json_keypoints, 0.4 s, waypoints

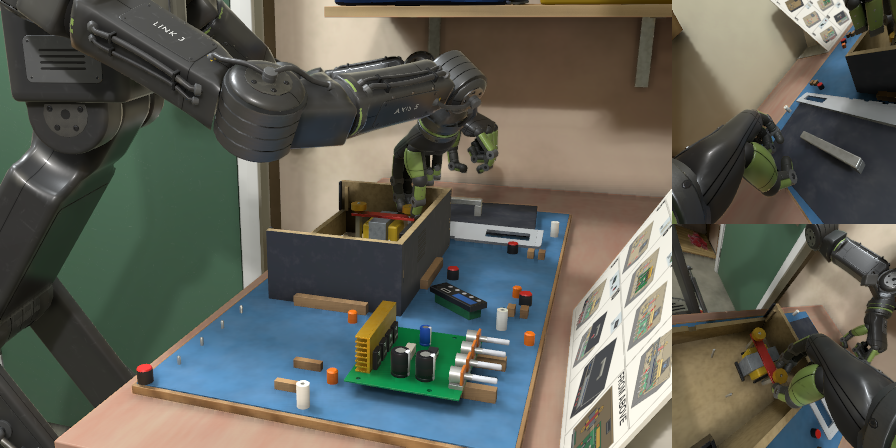R 477 1 91, -1 0 -100, -38 92 1, 22, tips 15 29 124, 24 65 125, 7 66 125, -9 40 66, -22 39 59. L 582 240 86, 13 -12 -98, -75 63 -17, 11, tips 18 -28 106, 18 -66 108, 6 -43 74, -10 -40 66, -22 -39 60. Base. Camera 500 -1087 390, -12 95 -29, 99 12 -1
{"right": {"points": [478.2, 0.1, 211.2, 485.4, -19.0, 91.1, 469.1, 20.1, 91.4], "thumb": [15.0, 28.6, 124.4], "index": [23.8, 65.4, 125.5], "middle": [6.7, 66.5, 125.1], "ring": [-9.5, 39.9, 65.7], "little": [-21.5, 39.1, 59.5]}, "left": {"points": [566.6, 254.1, 203.8, 570.4, 250.0, 82.9, 594.0, 230.3, 88.4], "thumb": [17.6, -28.5, 106.0], "index": [17.9, -66.3, 108.2], "middle": [5.8, -43.2, 74.5], "ring": [-9.7, -40.1, 65.8], "little": [-21.6, -39.1, 59.7]}, "base": [0.0, 0.0, 0.000]}

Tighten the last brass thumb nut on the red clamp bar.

{"right": {"points": [477.4, 0.7, 210.9, 485.2, -15.5, 90.8, 469.2, 18.2, 91.0], "thumb": [15.0, 28.0, 124.5], "index": [24.0, 63.1, 125.8], "middle": [6.7, 58.5, 125.3], "ring": [-9.5, 39.9, 65.4], "little": [-21.4, 39.1, 59.6]}, "left": {"points": [566.7, 254.9, 203.7, 570.4, 251.0, 82.8, 594.1, 231.1, 88.2], "thumb": [17.6, -28.4, 106.0], "index": [18.3, -65.6, 108.1], "middle": [5.8, -43.2, 74.6], "ring": [-9.7, -40.2, 65.7], "little": [-21.4, -39.1, 59.7]}}
